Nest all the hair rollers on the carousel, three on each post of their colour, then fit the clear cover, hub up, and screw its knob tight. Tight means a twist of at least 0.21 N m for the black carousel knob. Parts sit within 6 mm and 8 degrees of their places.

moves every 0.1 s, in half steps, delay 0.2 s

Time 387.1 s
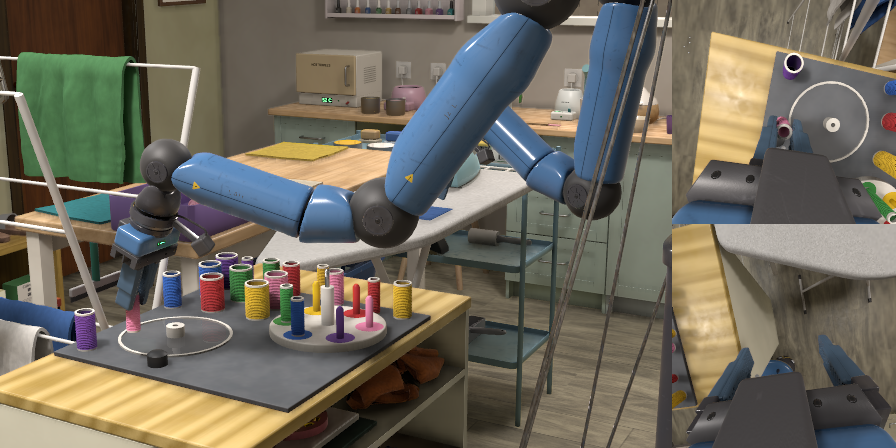C514 R543620758471594518551500586094e609602695 L422627633470594518551500586021e516589605

L601476526
L601482526
L603486526
L605490526
L604494528
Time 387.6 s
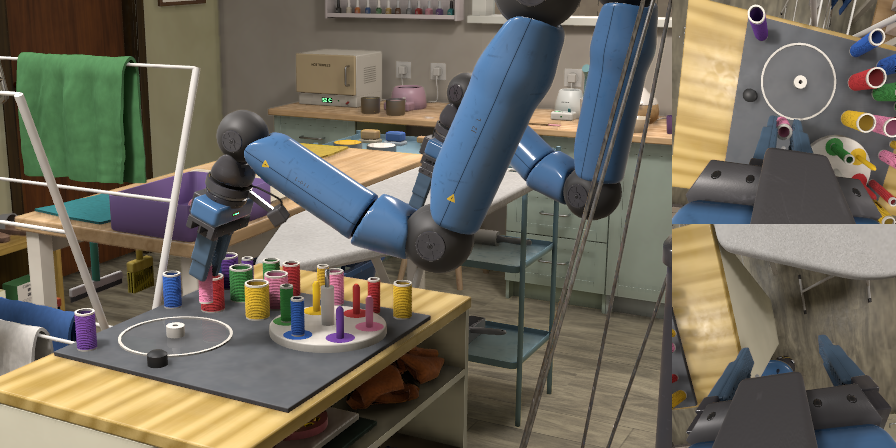C514 R543620758471594518551500586094e609602695 L449619640470594517550500586021e535597604

L604498528
L603500526
L605500526
L606500528
L601502526
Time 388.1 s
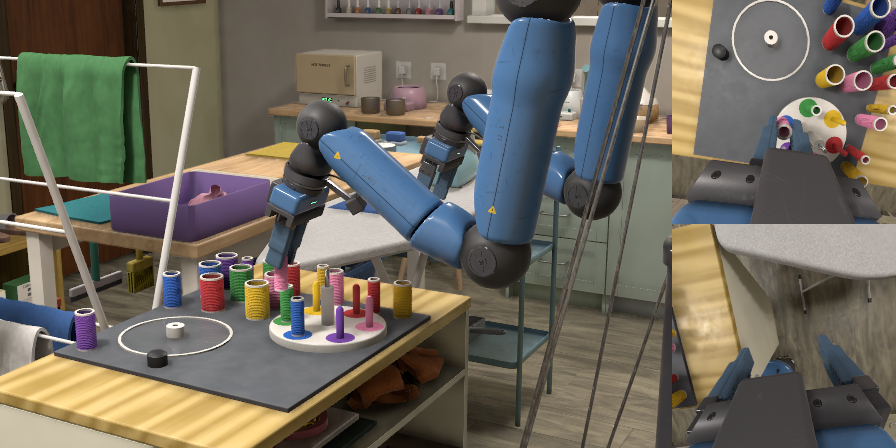C514 R543620758471594518551500586094e609602695 L478617647470594517550500586021e554602599

L595502525
L587502523
L563506516
L538510510
L517508505
